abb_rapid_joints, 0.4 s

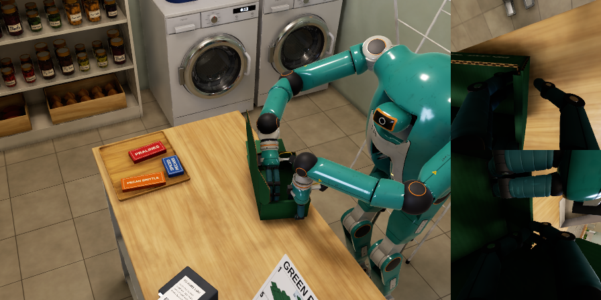R joints 68 36 -50 81 84 -53 -24, 579 21 934, 26 68 -69, 23 64 73, 0, tips 0 -2 143, 12 13 148, -12 13 148. L joints 79 36 -62 78 83 -87 -54, 513 68 884, -5 -13 -99, 33 93 -14, 25, tips 0 22 145, 12 -21 146, -12 -21 146. Torso joints 479. Base. Camera 1157 926 2044, -32 -69 -65, -91 41 0
T_ROB_R: MoveAbsJ [68.2,36.5,-50.1,81.1,83.5,-53.5,-24.1], vmax, fine, tool0;
T_ROB_R: g_MoveTo 0.0;
T_ROB_R: Set_thumb [0.0,-1.7,143.4];
T_ROB_R: Set_index [11.5,12.6,148.0];
T_ROB_R: Set_middle [-11.5,12.6,148.2];
T_ROB_L: MoveAbsJ [78.7,36.0,-62.4,77.8,83.1,-86.6,-54.4], vmax, fine, tool0;
T_ROB_L: g_MoveTo 25.5;
T_ROB_L: Set_thumb [0.0,21.7,145.3];
T_ROB_L: Set_index [11.5,-20.9,146.4];
T_ROB_L: Set_middle [-11.5,-20.8,146.4];
Set_torso [478.8];
Set_base [0.0,0.0,0.0];

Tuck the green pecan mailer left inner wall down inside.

T_ROB_R: MoveAbsJ [70.6,36.8,-50.0,81.5,83.2,-56.4,-21.3], vmax, fine, tool0;
T_ROB_R: Set_thumb [0.0,-1.6,143.5];
T_ROB_R: Set_index [11.5,2.6,144.9];
T_ROB_R: Set_middle [-11.5,1.0,144.7];
T_ROB_L: MoveAbsJ [78.9,36.3,-62.3,78.4,83.0,-86.7,-54.1], vmax, fine, tool0;
T_ROB_L: g_MoveTo 12.5;
T_ROB_L: Set_thumb [0.0,15.0,145.3];
T_ROB_L: Set_index [11.5,-13.4,146.4];
T_ROB_L: Set_middle [-11.5,-13.4,146.4];
Set_base [0.1,0.0,0.0];
